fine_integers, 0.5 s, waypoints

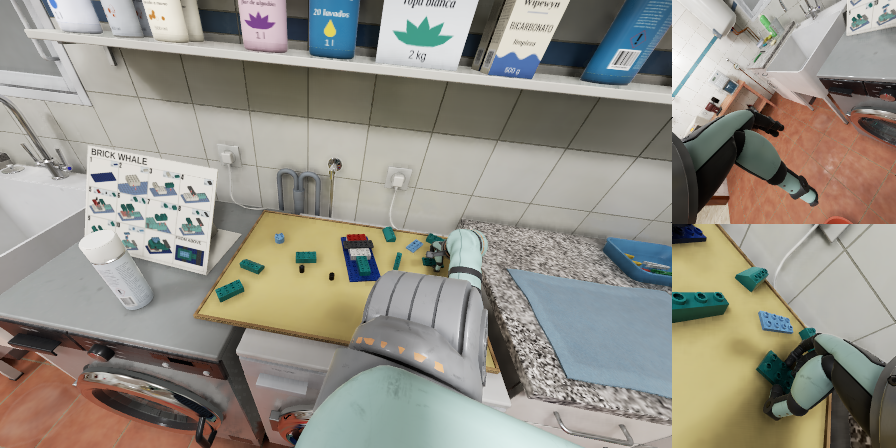R -27 -736 857, 1 0 -100, 30 -96 0, 18, tips 13 17 90, 14 60 91, 5 36 62. L 541 148 1094, 0 0 -100, -100 0 0, 81, tips 13 10 103, 18 -89 104, 3 -90 105. Base. Head -66 36. Camera 68 -81 1431, 28 -74 -61, -91 -41 7
-2683,-73562,85653,31051,4695,84,1825,1320,1713,9005,1410,5964,9115,521,3633,6225,54056,14832,109447,22210,-22204,-34,8060,1268,1030,10332,1784,-8903,10426,342,-8952,10525,0,0,0,-11501,6292

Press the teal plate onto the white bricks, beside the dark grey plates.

-2630,-73529,86143,31066,4703,79,134,1343,2083,8918,1417,5477,9009,522,3641,5767,54061,14843,109443,22214,-22207,-42,8060,1268,1030,10332,1784,-8902,10426,342,-8952,10525,-3,-1,-2,-11498,6292
